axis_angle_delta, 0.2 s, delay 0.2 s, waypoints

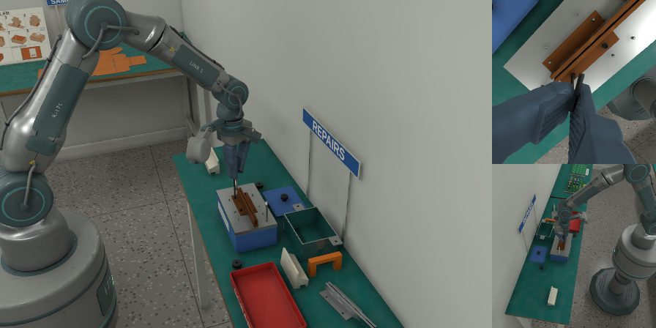R 523 213 172, 0 -1 -100, -77 -64 1, 3. Base. Camera 438 -901 898, 9 84 -53, 99 -13 -3

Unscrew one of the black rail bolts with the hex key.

position: -0.1 -0.1 0.1; rotation: 0.00 0.01 -1.00 54.9; gripper: 0.0
base: 0.0 0.0 0.0
